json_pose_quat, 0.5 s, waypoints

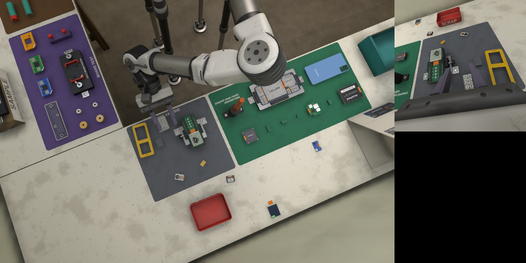R 571 -315 897, 80 -1 -60, -3 -100 -2, 42. Base. Camera 736 -293 1731, -12 7 -99, 41 91 1
{"arm": {"position": [0.571, -0.315, 0.897], "rotation": [0.001, -0.894, 0.015, -0.448], "gripper": 0.042}, "base": [0.000, 0.000, 0.000]}

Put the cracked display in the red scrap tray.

{"arm": {"position": [0.640, -0.256, 0.932], "rotation": [-0.001, -0.885, 0.014, -0.466]}}
